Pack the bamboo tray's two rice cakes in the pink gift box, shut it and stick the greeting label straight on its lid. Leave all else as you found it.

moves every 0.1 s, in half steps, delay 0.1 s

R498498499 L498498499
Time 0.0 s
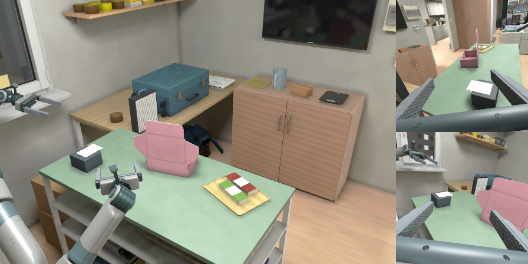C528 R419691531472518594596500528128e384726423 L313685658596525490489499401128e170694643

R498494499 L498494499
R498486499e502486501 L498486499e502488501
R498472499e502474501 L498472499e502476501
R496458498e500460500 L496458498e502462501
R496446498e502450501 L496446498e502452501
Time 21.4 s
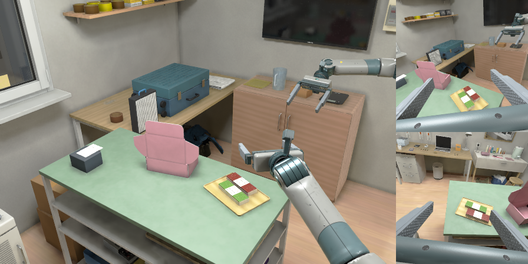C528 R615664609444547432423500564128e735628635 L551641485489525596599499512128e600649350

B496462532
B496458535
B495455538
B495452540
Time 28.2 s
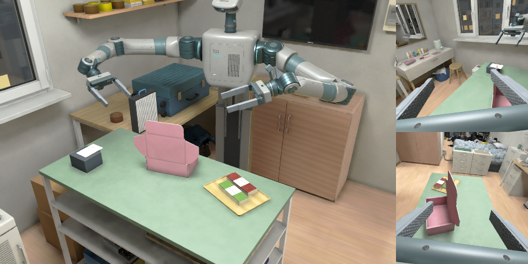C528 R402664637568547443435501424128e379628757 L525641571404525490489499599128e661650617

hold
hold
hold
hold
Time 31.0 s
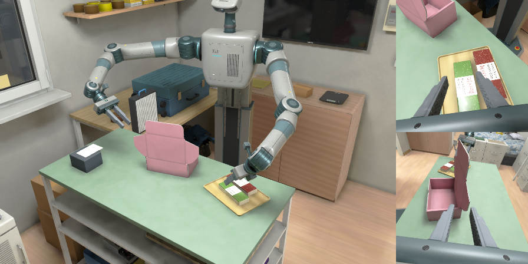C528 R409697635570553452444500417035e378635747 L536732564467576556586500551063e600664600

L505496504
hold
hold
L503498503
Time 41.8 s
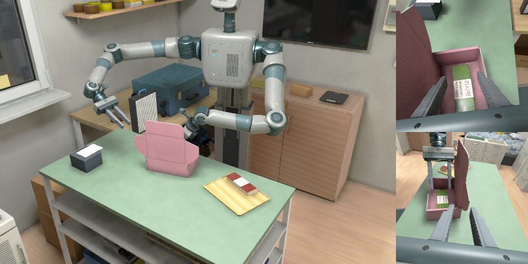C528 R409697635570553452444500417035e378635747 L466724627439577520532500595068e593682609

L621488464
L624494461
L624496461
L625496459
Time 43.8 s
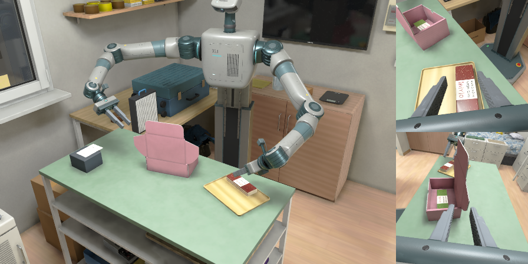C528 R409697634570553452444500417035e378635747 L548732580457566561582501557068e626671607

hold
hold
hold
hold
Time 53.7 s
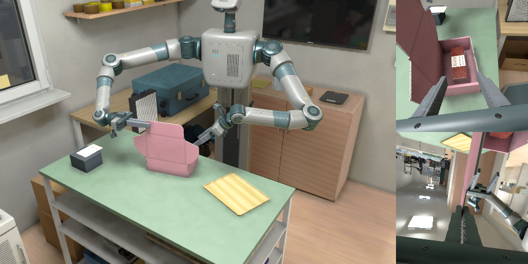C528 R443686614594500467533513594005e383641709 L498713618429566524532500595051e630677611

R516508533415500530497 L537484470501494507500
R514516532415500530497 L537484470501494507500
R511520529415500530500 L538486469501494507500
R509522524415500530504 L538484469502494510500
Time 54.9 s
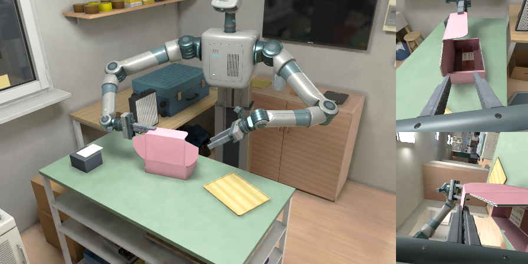C528 R447700623594500467496599488003e384656719 L513707601419556517521501598051e648674618

R500536491415500530500e515538485 L500494461501496507500
R498534486416500531500e515536480 L492498459500496504500
R495532482416500531500e518538479 L488500458500494504500
R494528478416502531500e519538478 L484498456500496504500
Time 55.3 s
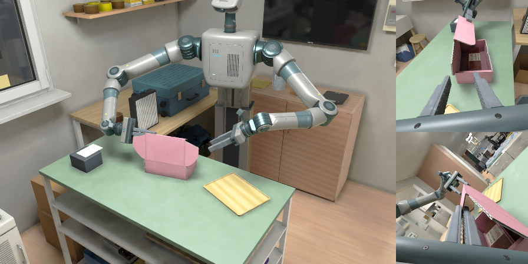C528 R446705621594500467480580443004e386662717 L512706594417553516519501598051e646676617

R494524478419502530500 L483500455502496505500
R497516483443500521500 L480500456500496504500
R499508493474500510500 L480500456500494504500
R503494508523500493500 L481500454500494504500
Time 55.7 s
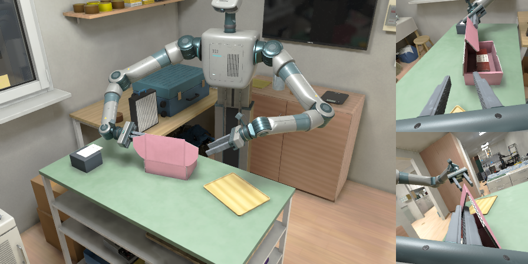C528 R445708618594500467472551419004e389667714 L509707586415551514517500599051e642677616

R508482521564500480500 L480500456499496506500
R510470526590500470500 L478500460500496504500
R510464526600500466500e481454513 L478500466500496504500
R508460521603500465500e482450507 L474498475500496504500
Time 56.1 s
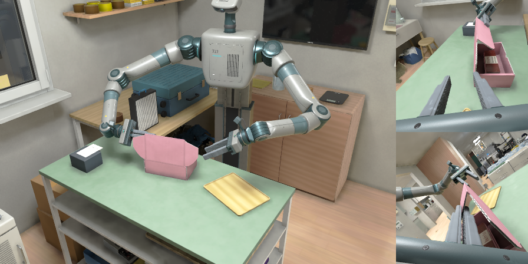C528 R446706621594500467480579442004e387663717 L505707580413548513515500599051e638678615

R506456516603500465500e483450503 L471498483
R504454511603500465500e486454502 L463498495
R502454505596500466495e489458500 L461498505
R503466503570500476500 L458500512
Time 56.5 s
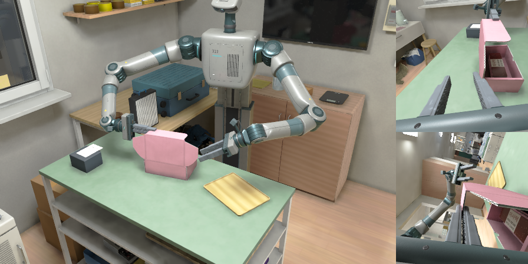C528 R447698623594500467501600504003e383653719 L499707577412547512514500599051e631680613

R502480501537500486500 L460498515
L470498513
hold
hold
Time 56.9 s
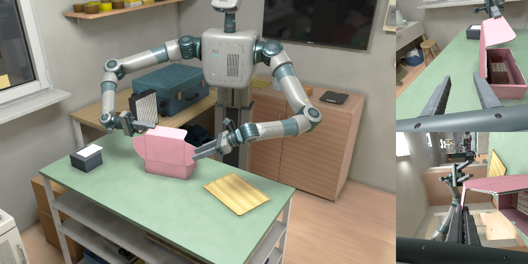C528 R447695623594500467508598520002e383651719 L493707579413547512513501599051e627680612

hold
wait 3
L506496507492498503500e510500502
L509494515484498506500e521502507
L511498529484502506500e524504510
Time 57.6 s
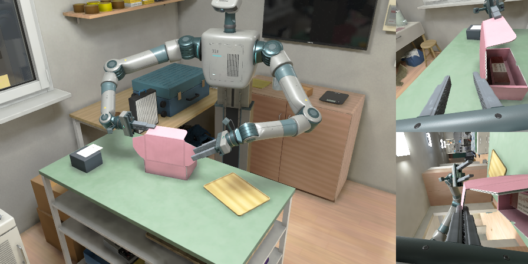C528 R447695623594500467508598520002e383651719 L493707579412547510513503599051e629680612

L510498542489508504500
L506502551496514500500
L500504555498518499500
L488504556501520498500
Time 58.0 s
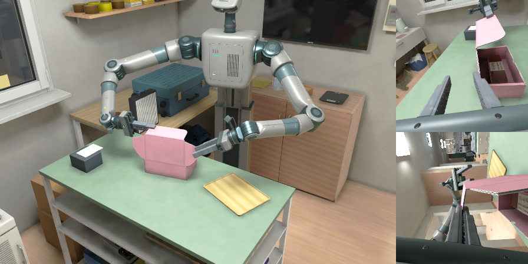C528 R447695623594500467508598520002e383651719 L494707585412546511517509598050e631681614

L479504557500520500500
L470502552501520498500
L464500547500518500500
R504498502 L459500539
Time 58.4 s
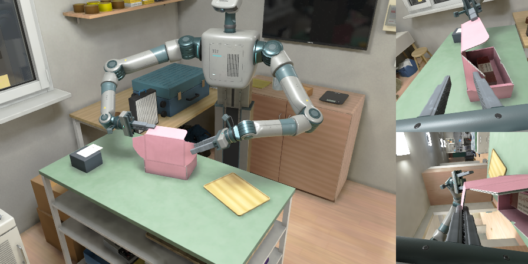C528 R446695623594500467507598520002e383651719 L491708594414546521528509595051e627682613

L458500532500508500500
L455504528
L452508525500500500496
L447512525
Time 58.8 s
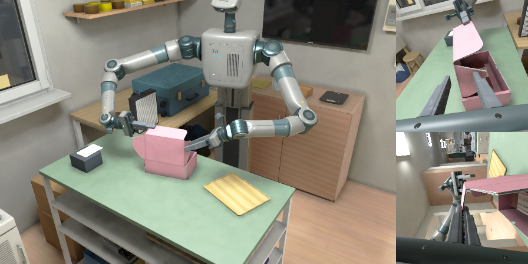C528 R446695623594500467508598520002e383651719 L484708599415547526533509594050e620683612

L446512522
L445510521
L445512520
L446512518
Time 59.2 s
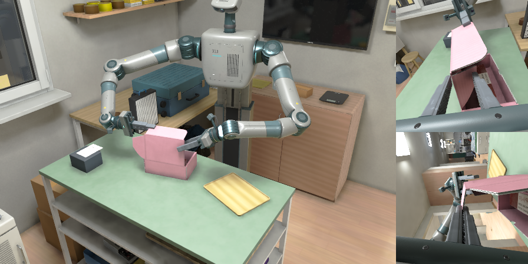C528 R446695623594500467508598520002e383651719 L475711603415546525533509594047e612685611

L448512514500500500490
L456508507
L464506502498500499479
L478502495
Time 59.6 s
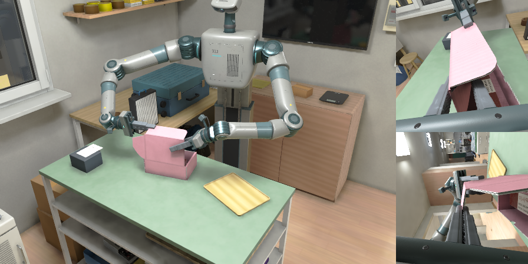C528 R446695623594500467508598520002e383651719 L466713605415546526533509594027e604686611

L488500493
hold
hold
hold
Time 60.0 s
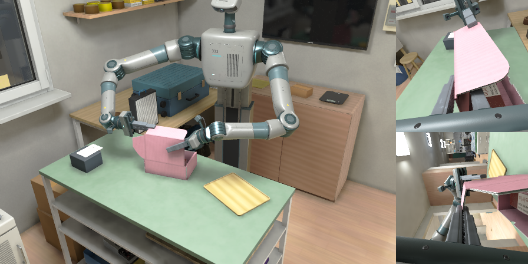C528 R446695623594500467508598520002e383651719 L463713604415547525533509594027e602686611

L502498501500500500474
hold
hold
hold
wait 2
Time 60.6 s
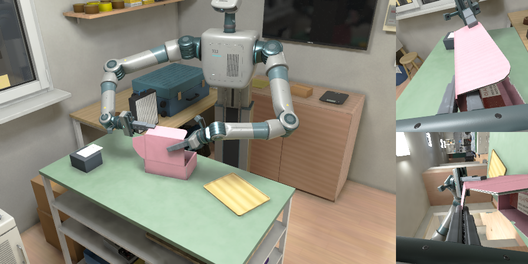C528 R446695623594500467508598520002e383651719 L463713604416547525533509594012e602686611

hold
hold
R504498502502500501518
hold
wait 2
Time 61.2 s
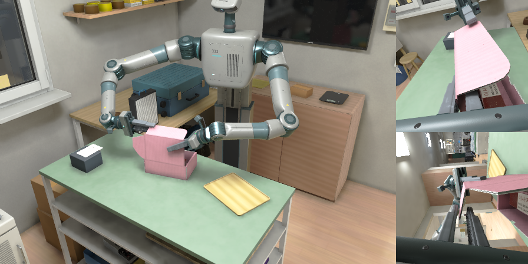C528 R447695623594500467507598521020e383651719 L463713603416547526533509594012e602686611

R489498506
R462498516
R437498518494498504500
R426494515487498510500
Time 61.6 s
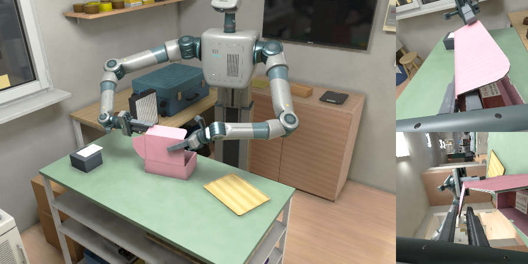C528 R443695624594500467507598521020e382651720 L463713603416547525533509594012e602686611

R426490498473496521500
R430484476458494536500
R433480458444490547500e505478454
R434478447435490554500e506474448
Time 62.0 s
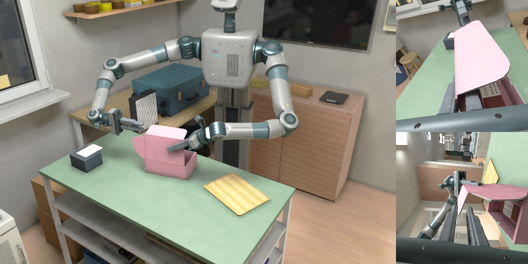C528 R429694622594510469490599499020e382649718 L463713603416547525533509594012e602686611

R434478442432490555500
R434478440431490557500
R441486446431490557531 L504498502499500502500
R453500453431490557500
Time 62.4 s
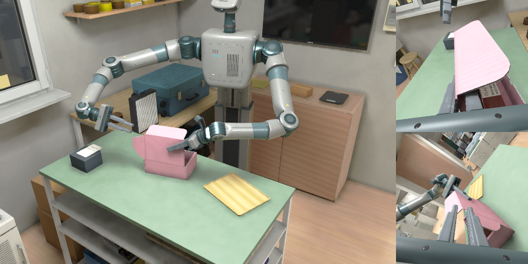C528 R417691612590527467461583460021e383644711 L463713603416547525533509594012e602686611

R469526467434490556500
R487550479434490556500
R502568490431490557500e494514534
R512578497431490557500
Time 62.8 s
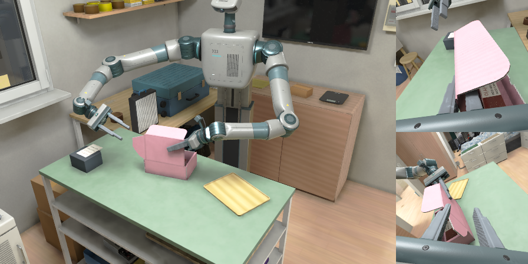C528 R413698607581541459443545431051e383645714 L463713603415547525533509594012e602686611

R517568510431484553500
R524544530433470547500
R531520544446464538500
R536506547468468523500
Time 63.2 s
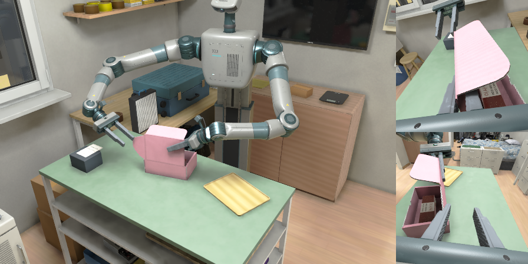C528 R416707611576545453447499415051e381648722 L463713604415547525533509594012e602686611

R543504541486474511500
R549504533498478504500
R557504525501480503500
R560504518502480501500
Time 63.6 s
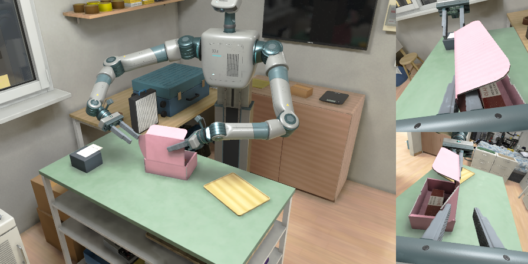C528 R423708617579547461460491409051e381648723 L463713604415547526534509594012e602686611

R560502509502484501500
R554500502e503498477
R549500498502492505500
R545502496503490512500
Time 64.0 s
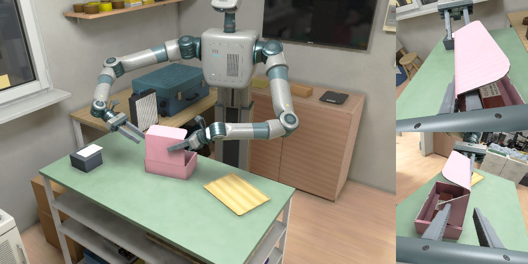C528 R432708617581548467467492406051e382648720 L463713604415547526534509594012e602686611

R541504501499490517500 L503498503495498502500
R531504509489494515500 L505500509487498505500
R520508520479498513500 L508502517476498509500
R514508528468500512500 L508506526468500512500
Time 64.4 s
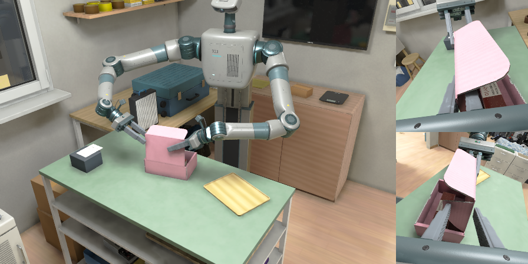C528 R437710618579553468472485405051e381646721 L464713604414546522532515593012e604687612

R512512532463500514500 L509508528461500514500
R512514532459500515500 L511512529459500515500
R512518532459500515500 L511514529459500515500
R513522530459500515500 L511516529459502515500
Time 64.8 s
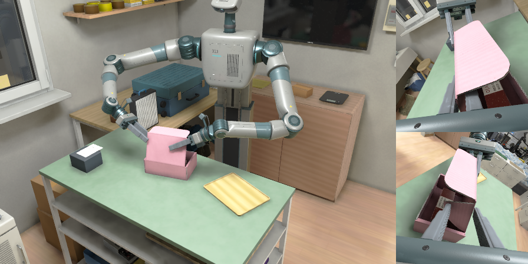C528 R439712623574551457475462411051e380648732 L465715608411543511530539587012e610691615

R513522530459500515500 L509518528460502515500
R512524527459500515500 L509520528460502515500
R511524525461500514500 L510520526463502514500
R511524520464500512500 L509520524466502513500
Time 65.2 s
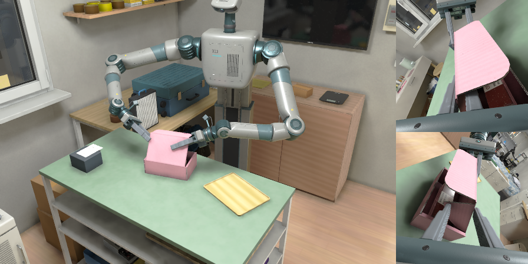C528 R440716628570545445479440423051e381651742 L467718612407537501525561575012e614698622

R509518515472500509500 L507516518474502510500
hold
hold
hold
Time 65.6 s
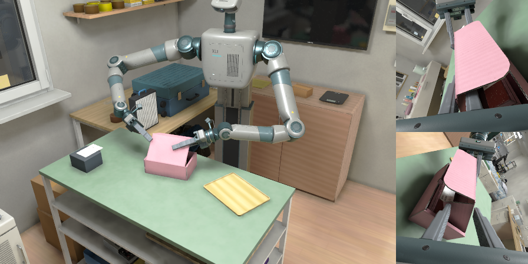C528 R441719630568541440482430431051e381653746 L467720614406533497523571567012e615702626

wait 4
R504498500
hold
hold
hold
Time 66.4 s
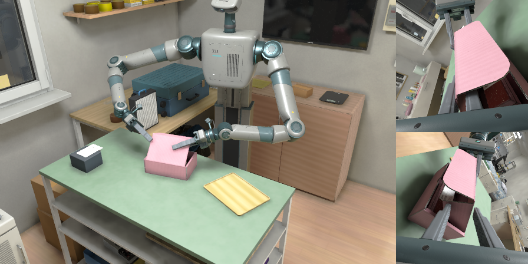C528 R441719630569541440482430431051e381654746 L467720615406533498523571567012e615702626

hold
R504498502502486514500 L504508506500500500510
R504498502507472529504 L506512511500500500519
R504498500511460544500e489456430 L506516516
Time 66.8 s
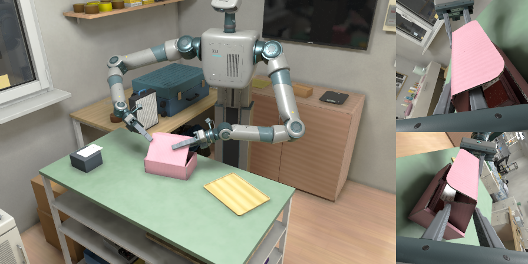C528 R442719630570546445491430429052e381652743 L467721615406533498524571567031e616703626

R504500500517454551508 L509518519501500503521
R506500501518450554500 L510520522
R505502504519450556518 L511520520500500500522
R505502504517450556500 L509514515
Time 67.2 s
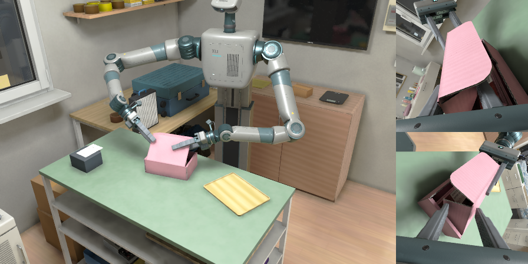C528 R442719630564570469530440426079e380645729 L468724618406533498523570567075e617705629

R505502502515452555519 L505506509500498500511
R504502502511466540500
R503502503 L507496503
L538484504
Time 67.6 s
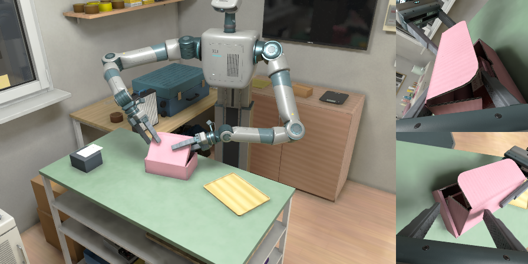C528 R443720630550586487559455433098e381641717 L469725619406533497523570567086e617707631

L573474504e570470489
L599464504e597458488
L609460505e605450490
L605454514497504497500e598450495
